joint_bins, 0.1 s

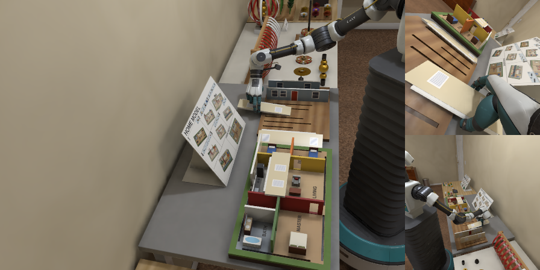R joints 16 45 63 78 -72 -72, 422 -497 46, 0 0 -100, 69 72 0, 74, tips 15 3 124, 23 92 125, 7 91 125, -10 41 64, -21 38 54. Torso joints 449. Base. Camera 1279 723 1078, -31 -72 -62, -87 48 -12

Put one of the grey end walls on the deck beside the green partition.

127 129 130 129 128 129 156 128 128 128 128 128 128 128 128 128 128 128 128 128 128 128 128 128 128 128
